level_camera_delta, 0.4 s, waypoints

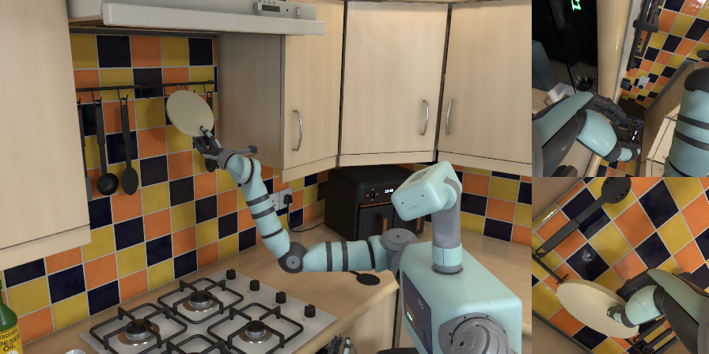R -197 226 1361, -46 -85 26, -68 53 50, 5, tips 13 31 104, 18 48 104, 4 50 105. L 208 756 1076, 30 -74 60, 32 -51 -80, 44, tips 12 -11 104, 18 -67 105, 3 -67 105. Camera 1707, 0 26 96, 100 0 0

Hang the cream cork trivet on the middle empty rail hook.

R486501508500500500495t502516494i499488495m500496498 L500500500500500500501t500500500i500501500m500500500
